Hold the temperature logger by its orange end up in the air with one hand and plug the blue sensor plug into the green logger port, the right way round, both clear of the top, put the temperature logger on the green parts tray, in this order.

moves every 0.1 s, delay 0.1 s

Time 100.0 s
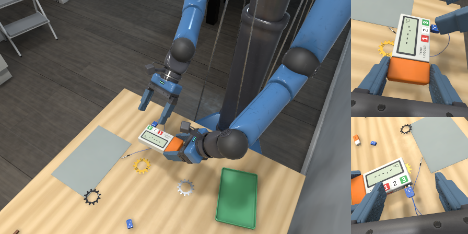C553 R480667379456572446432512572091e520623491 L498676356437568537551500586065e589621392

R494498495506529480500
R495499496506529480500
R496501496506529480500
R496502496506529481500
R496504495506529481500
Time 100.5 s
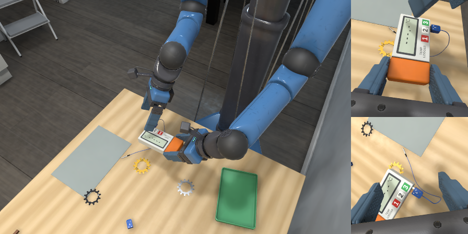C553 R477667376468593481494518598094e515626464 L498676356437568538551500586065e589621392

R497505495506529480500
R498505495505528481500
R499504494505526483500
R499502496504520487500
R499500498502513491500
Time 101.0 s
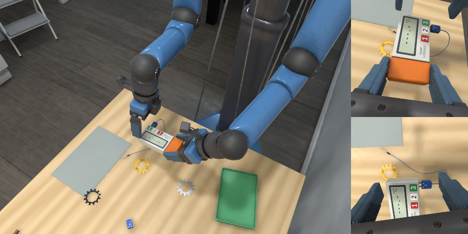C553 R476670373496600500546502589094e507623447 L498676356437568538551500586065e589621392

R500500499501506496500
hold
R501500500500500500500
hold
hold
R499502501499500499500
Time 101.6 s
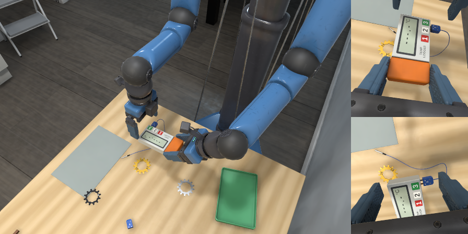C553 R476670373500600501551500586094e506622445 L498676356437568538551500586065e589621392

R499504501498500499500
R500509501498499499500
R500512501498499499500
R499514500
R500513499
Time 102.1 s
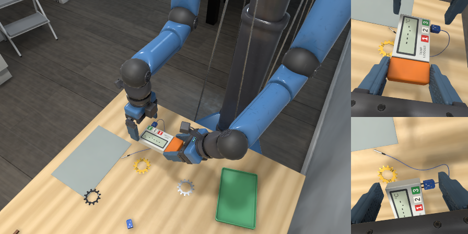C553 R475674373502600498550501587094e507623447 L498676356437568538551500586065e589621392

R500510500
R500506500499500500500
R500503500
hold
hold
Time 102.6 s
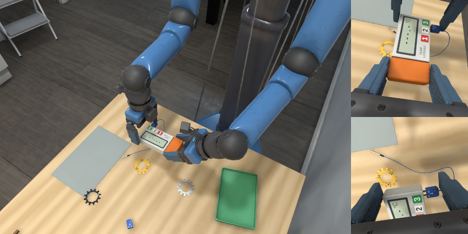C553 R475679373502600497550502586094e507623448 L498676356437568538551500586065e589621392

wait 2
R501500500500500500460
R501500501500500500460
R500500501500500500460
R500499500500500500460
R500499500500500500460
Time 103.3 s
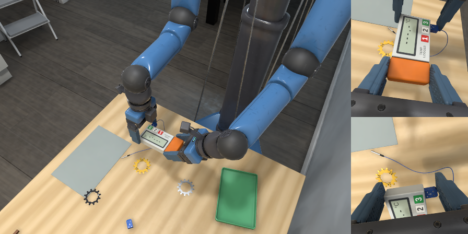C553 R475679373502600497550502586084e507623448 L498676356437568538552500586065e589621392

R500499501500500500460
R500500501500500500460
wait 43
R500499500
R500499499
hold
hold
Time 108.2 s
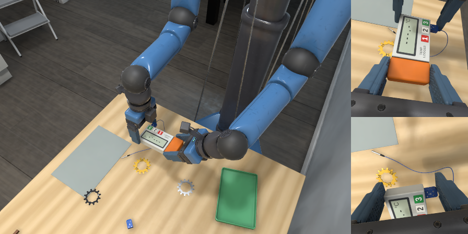C553 R475679372502600497550502586084e507623447 L498676356437568538551500586065e589621392

hold
hold
L500499500500499500500
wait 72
R500500500500500500511
hold
hold
hold
L501500501
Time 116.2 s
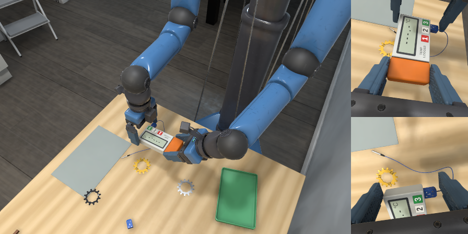C553 R475679372502600497550502587094e506623447 L498676356437568537551500586065e589621392

R496497503
R491493506
R486490509501498503500 L502499500500499500500
R482488513501495507500 L506499498500497500500
R484489513502490513500 L518500494501491501500
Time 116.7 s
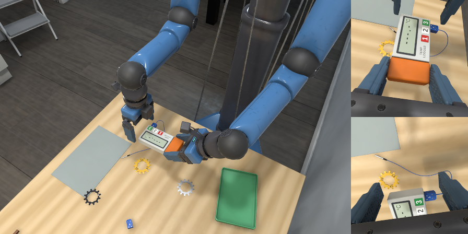C553 R471677375500600497549502587094e506623448 L499676356436568537550500587065e589621392

R490492510503485519500 L531500489501484501500
R495493508504482523500 L542501485500478501500
R497494508504481524500 L549501482500475501500
R497493507504481525500 L552501481500473502500
R496493506504481525500 L552501481500473501500
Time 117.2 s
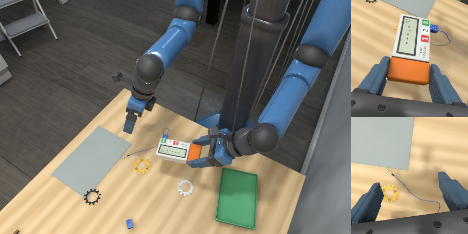C553 R465672380461592497516510598094e513625459 L520676348426567511514500599065e607626411

R495494506504481524500 L552502481500473501500
R496493505503481523500 L551502480500473501500
R497494504503484520500 L551502481500473501500
R499495503502488516500 L550502481500474501500
R500497502501492510500 L541502485500480500500
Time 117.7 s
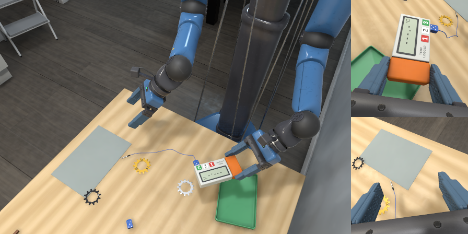C553 R463668383429569484479502598094e517626472 L549677338429565473463499593065e613624430

L527501490500487500500
R499499500500500501500 L513500494500493500500
L504501498500497500500
R499500500500500500500
R500500500 L500499500499500500500
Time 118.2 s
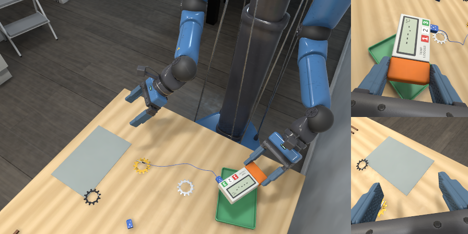C553 R463667383426564481475500597094e517626474 L559678334435565461447498585065e613624434

hold
hold
hold
L500500500
hold
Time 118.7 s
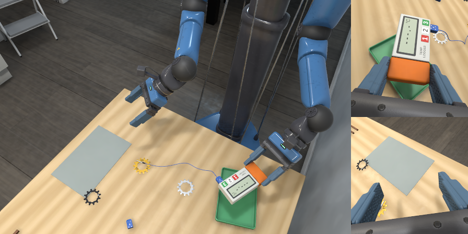C553 R463667383426564481475500597094e517626474 L559678334435565460447499585065e613624434

hold
hold
hold
L501499499 B500499500
L502499499 B500498500
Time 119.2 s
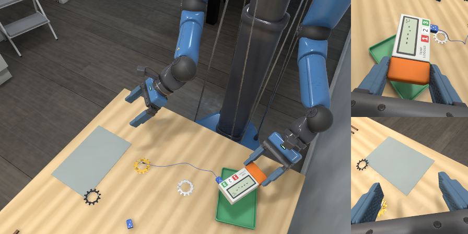C553 R463667383426564481475500597094e517626474 L559678334435565460447499585065e613624434

L502499498 B500497500
L503499498 B499496500
L504499497 B499495500
R500500501 L505499497 B499494500
L505499496 B500493500
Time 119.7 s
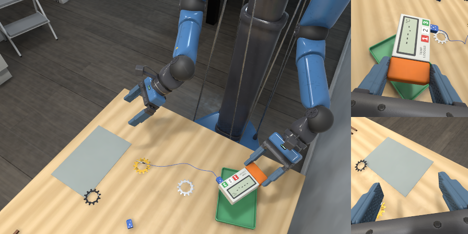C553 R462667385426564481475500597094e515626476 L559678333435565460447499585065e610624434

L506499496 B499492500
L507499495 B499491499
L508500494 B499491499
L508499494 B499490500
L509499493 B499489500
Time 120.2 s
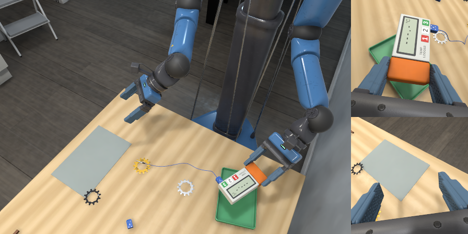C553 R458668388426564481475500597094e511626479 L559678333435565461447499585065e604625435

L510499493 B499488500
L510499493 B499488500
L510499492 B499487500
L511499492 B498486499
L512500491 B498486499
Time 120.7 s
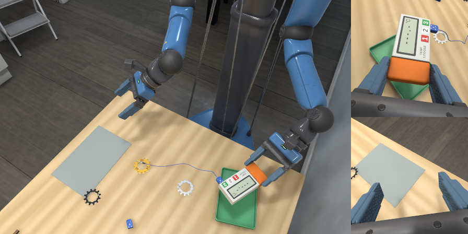C553 R452668392426564481475500597094e505626483 L559678333435565460447499585065e597625435

L512500492 B498486500
L512499491 B499485500
L513499490 B499484499
L513499490 B498484499
L513499490 B498484500
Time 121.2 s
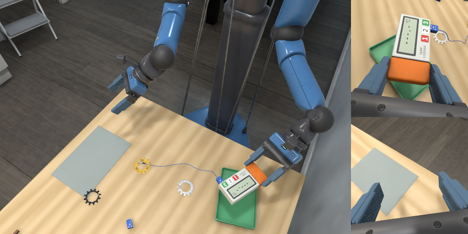C553 R446667397426564481475500597094e500626487 L559678333435565461447499585065e591626435

L514499491 B498484500
L514499490 B498483500
L514500490500499500500 B498483499
L513499490 B499483499
L513499490 B499484500
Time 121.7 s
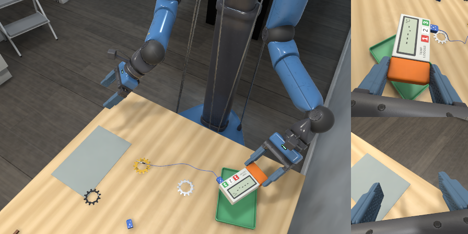C553 R438667403426564481475500597094e491626494 L559678334435565460447499585065e582626434

L513500489 B498483500
L514499490 B498483499
L514499491 B498484499
L513499491 B498484500
L513499490 B498484500
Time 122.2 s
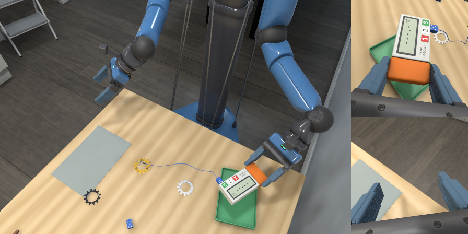C553 R431668409426564481475500597094e485626499 L559678333435565460447499585065e578626433

L513499490 B499485500
L512499491 B499485499
L512499491 B499485499
L511499491 B498486500
L511499492 B498487500
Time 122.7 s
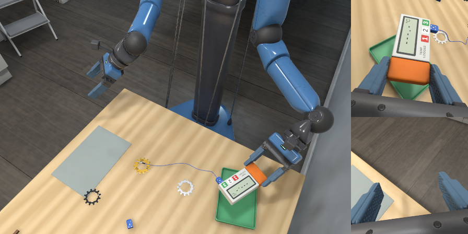C553 R423668414426564481476500597094e477626505 L559678333435565461447499585065e573625431

L512499493 B499487500
L511499493 B499488500
L509500493 B499489500
L509500493 B499489499
L508499494 B499490499
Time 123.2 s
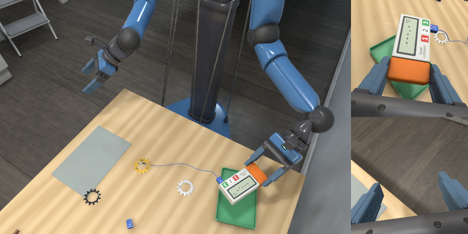C553 R418668419426564481476500597094e472626509 L560678333435565461447499585065e570624430

L507499495 B499491500
L507499495 B499492500
L507499495 B499492500
L506499496 B499493500
L505499497 B499494500
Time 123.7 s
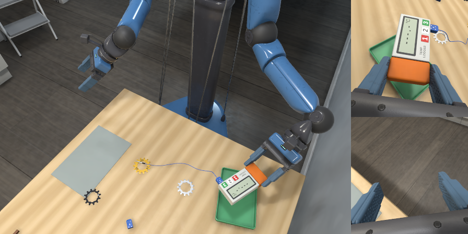C553 R414668422426564481476500597094e469626512 L559678333435565461447499585065e569623429

L504500498 B500496500
L503500498 B500496500
L502499498
L501499499 B500498500
L501499500
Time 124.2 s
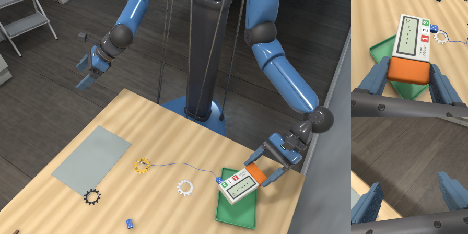C553 R412668423426564481476500597094e467626513 L559678333435565461447499585065e568623429

hold
hold
L499500501500496500500
L497502502500491500500
L494504504500485501500
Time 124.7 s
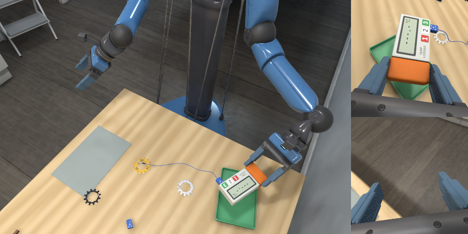C553 R412668423426564481476500597094e467626513 L559678333436566459445499584065e567623430

L492505505499479501500
L491506506499475500500
L491506506500474500500
L492506506500474501500
L493508506499474501500
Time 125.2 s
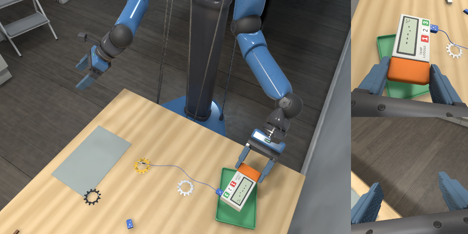C553 R412668423426564481476500597094e467626513 L555682336461566436414499551065e558626451

L494511506499478500500
L495513505499485500500
L497513503499492500500
L499511502500497500500
L500505500500499501500
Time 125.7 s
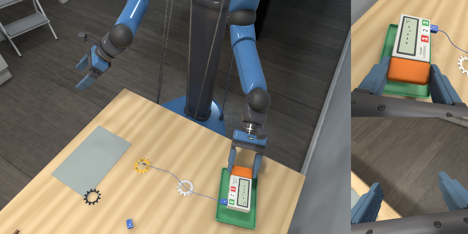C553 R412668423426564481476500597094e467626513 L552689338482565426403499523065e557626458

L500501500
hold
hold
hold
hold
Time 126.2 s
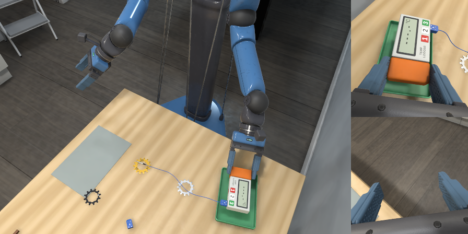C553 R412668423426564481476500597094e467626513 L552690338482565426403498522065e557626457

hold
hold
hold
hold
hold
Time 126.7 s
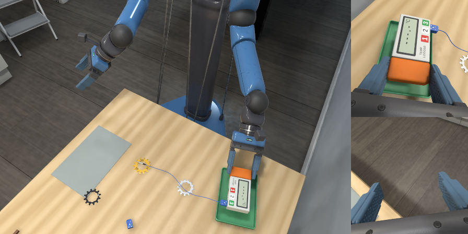C553 R412668423426564481476500597094e467626513 L552690338482565426403498523065e557626457

hold
hold
hold
hold
hold
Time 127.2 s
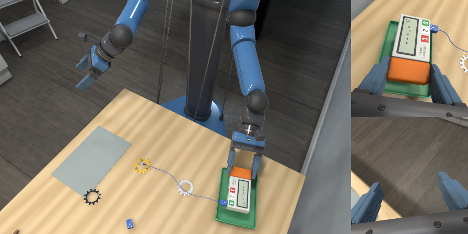C553 R412668423426564481476500597094e467626513 L552690338482565426403498523065e557626457

hold
hold
hold
hold
hold
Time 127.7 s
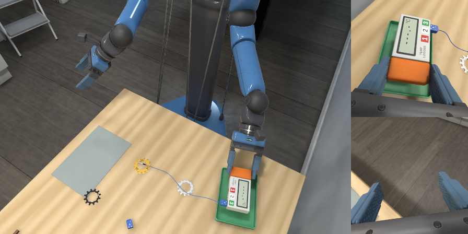C553 R412668423426564481476500597094e467626513 L552690338482565426403498523065e557626457

hold
hold
hold
hold
hold
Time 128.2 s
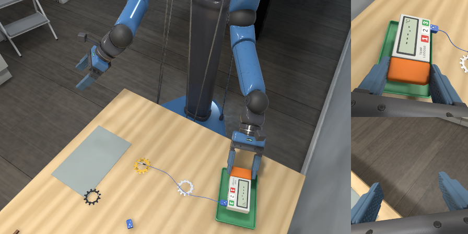C553 R412668423426564481476500597094e467626513 L552690338482565426403498523065e557626457

hold
hold
hold
hold
hold
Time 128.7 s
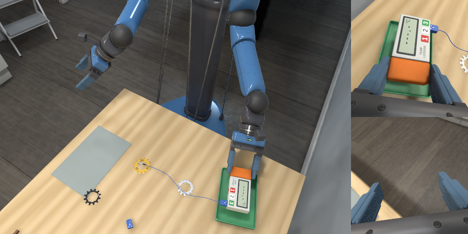C553 R412668423426564481476500597094e467626513 L552690338482565426403498523065e557626457

hold
hold
hold
hold
hold
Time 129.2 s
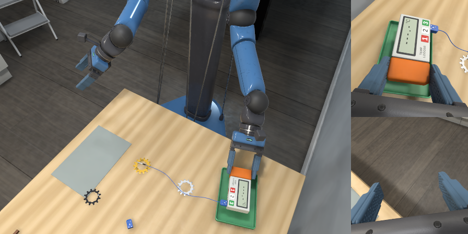C553 R412668423426564481476500597094e467626513 L552690338482565426403498523065e557626457

hold
hold
hold
hold
hold
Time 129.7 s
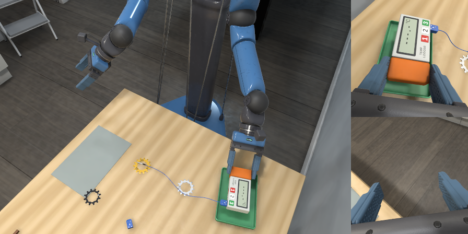C553 R412668423426564481476500597094e467626513 L552690338482565426403498523065e557626457

hold
hold
hold
hold
hold
